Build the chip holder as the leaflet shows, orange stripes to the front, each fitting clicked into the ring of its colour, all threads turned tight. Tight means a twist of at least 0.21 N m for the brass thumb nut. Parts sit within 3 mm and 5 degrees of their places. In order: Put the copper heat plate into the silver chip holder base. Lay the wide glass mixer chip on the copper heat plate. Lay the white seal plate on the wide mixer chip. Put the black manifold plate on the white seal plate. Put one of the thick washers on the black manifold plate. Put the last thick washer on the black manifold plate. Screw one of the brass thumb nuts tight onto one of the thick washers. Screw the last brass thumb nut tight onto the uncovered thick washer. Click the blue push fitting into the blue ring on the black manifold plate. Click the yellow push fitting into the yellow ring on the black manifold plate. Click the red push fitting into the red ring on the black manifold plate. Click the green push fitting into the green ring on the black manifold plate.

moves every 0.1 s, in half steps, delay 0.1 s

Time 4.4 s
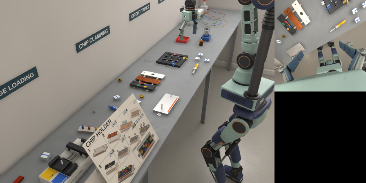C533 R579660677499600500570500571138e646581620

hold
B502498502
B508494507
B516487514
B523481521
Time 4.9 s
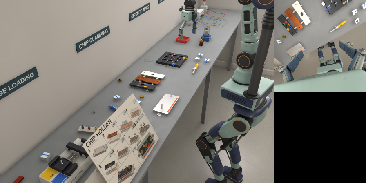C533 R578660678499600500569500572138e646581621

B529476527
B535472532
B539469535
B541467537
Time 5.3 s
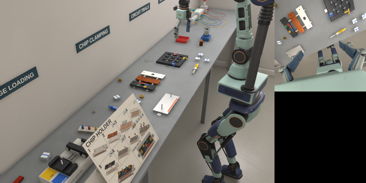C533 R569660688499600500563500578138e642581635

B542467538
B541467537
B538469535
B534473531
